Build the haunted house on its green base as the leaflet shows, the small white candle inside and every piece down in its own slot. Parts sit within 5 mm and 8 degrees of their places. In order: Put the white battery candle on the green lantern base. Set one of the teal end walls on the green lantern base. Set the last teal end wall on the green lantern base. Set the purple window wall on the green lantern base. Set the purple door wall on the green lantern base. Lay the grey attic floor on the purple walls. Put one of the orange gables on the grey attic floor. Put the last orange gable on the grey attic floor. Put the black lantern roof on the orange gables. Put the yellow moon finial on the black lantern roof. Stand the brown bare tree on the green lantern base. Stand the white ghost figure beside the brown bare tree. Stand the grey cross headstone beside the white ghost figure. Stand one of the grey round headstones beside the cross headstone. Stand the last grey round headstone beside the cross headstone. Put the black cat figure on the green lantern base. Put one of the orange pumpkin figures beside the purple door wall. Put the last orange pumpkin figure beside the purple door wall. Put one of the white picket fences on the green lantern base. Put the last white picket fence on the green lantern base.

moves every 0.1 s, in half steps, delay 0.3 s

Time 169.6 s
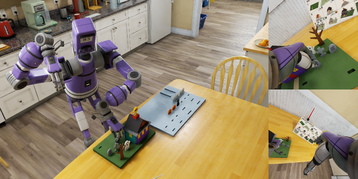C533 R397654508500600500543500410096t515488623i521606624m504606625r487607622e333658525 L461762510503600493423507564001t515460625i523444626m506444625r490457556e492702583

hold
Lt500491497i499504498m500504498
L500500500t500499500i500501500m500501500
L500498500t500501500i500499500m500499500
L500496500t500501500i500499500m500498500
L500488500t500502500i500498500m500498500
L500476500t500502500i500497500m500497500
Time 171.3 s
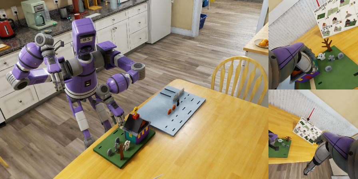C533 R397654507500600500543500410096t515488623i521606624m504606625r487607622e333658525 L465735517504600493424507564023t515472624i523434626m506434626r490459565e500688588

L569488582
L574500582
L580508576
L582516570
L585522564e527508612
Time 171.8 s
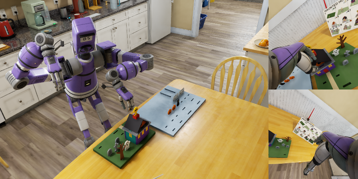C533 R397654508500600500543500410096t515488623i521606624m504606625r487607622e333657525 L480725538505600493423508564022t515472624i523435626m506434626r490460566e515682608

L586526560501498499500e517506608
L590530558e510510613
L589530554e500510603
L590532556e493512599
L590530556e487506594
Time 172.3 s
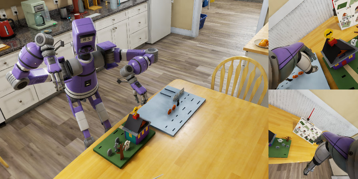C533 R397654507500600500543500410096t515488623i521606624m504606625r487607622e333658525 L500728555505600494423508563022t515472624i523435626m506434626r490460566e524685638

L590528556
L589524557
L590524558500498497500
L589524557
L589524560
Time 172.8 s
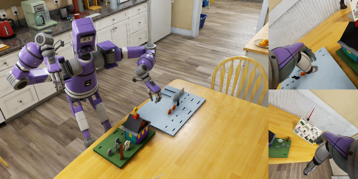C533 R397654508500600500543500410096t515488623i521606624m504606625r487607622e333658525 L526737571505600494423508563022t515472624i523435626m506434626r490460566e522687664

L587524559
L586528560
L585532559
L579540553
L570552548
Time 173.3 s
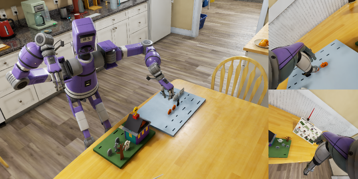C533 R397654508500600500543500410096t515488623i521606624m504606625r487607622e333658525 L550744587506600494422508563022t515472624i523435626m506434626r490460566e516687680

L547562535
L526566519
L512562508
L503554503
L500540500
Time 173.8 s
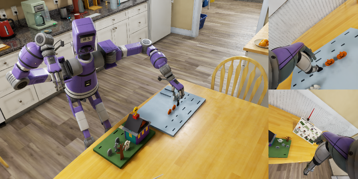C533 R398654508500600500543500410096t515488623i521606624m504606625r487607622e333658525 L569756601506600494422508563022t515472624i523435626m506434626r490460566e514687683

L500526500
L499512499
hold
hold
hold
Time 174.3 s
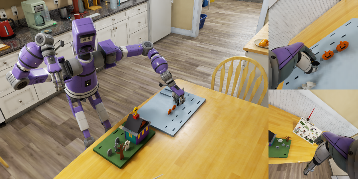C533 R397654508500600500543500410096t515488623i521606624m504606625r487607622e333658525 L570769602506600494422508562022t515472624i523435626m506434626r490460566e516690679

Lt500495500i500506500m500506500
hold
Lt500495500i500507499m500506499
Lt500496500i500507499m500506499
Lt500496500i500506500m500505500
Lt500496500i500504500m500505500
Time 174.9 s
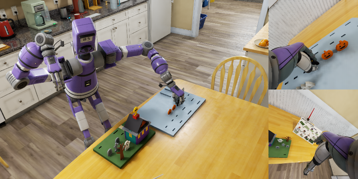C533 R397654508500600500543500410096t515488623i521606624m504606625r487607622e333658525 L570769601506600494422508562013t515468624i523440626m506440626r490460566e516690679

Lt500495500i500503500m500505500
Lt500498499m500501499
Lt500492497i499505498m500502498r500500499
Lt501487495i498507497m500505497r500500497
Lt501486495i498507497m500506497
Lt501486495i498508497r500500497
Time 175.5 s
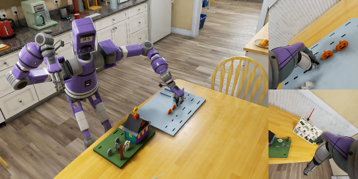C533 R397654508500600500543500410096t515488623i521606624m504606625r487607622e333658525 L570769601506600494422509562003t515464625i524446626m506446626r490460566e516690679

Lr500500497
Lr500500497
Lr500500497
L500494500
L500484500r500499497
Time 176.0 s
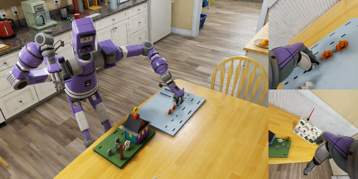C533 R397654508500600500543500410096t515488623i521606624m504606625r487607622e333658525 L570769601506600494422509562001t515463624i524447626m507446625r490460561e516690679

L497466500
L494446497501500499500
L478434488r500499499
L456434474
L436438460
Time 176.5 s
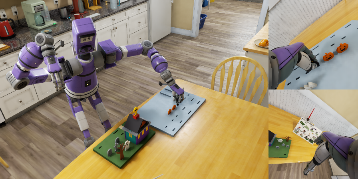C533 R398654508500600500543500410096t515488623i521606624m504606625r487607622e333658525 L570764601506600494422508562001t515463624i524447626m507446625r490459557e516689680

L419450452t502487495r499499499
L413464450
L410474447
L409480446
L407486447e524502454
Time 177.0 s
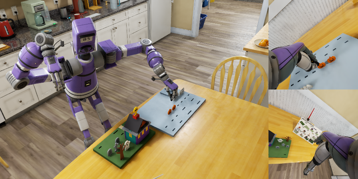C533 R397654508500600500543500410096t515488623i521606624m504606625r487607622e333658525 L554748593507600495422509562001t515463624i524447626m507446625r490457556e514686683

L406490446
L406490446
L403496446
L403498446
L403500446e517508399
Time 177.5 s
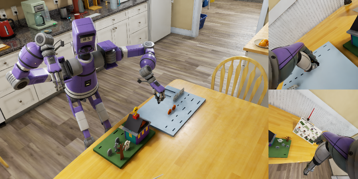C533 R397654508500600500543500410096t515488623i521606624m504606625r487607622e333658525 L530744578507600495422509562001t515463624i524447626m507446625r489457556e519688673

L403500449e511506393
L406500452e501512390
L403502452e492516384
L403506452e482516380
L402510450e471520378
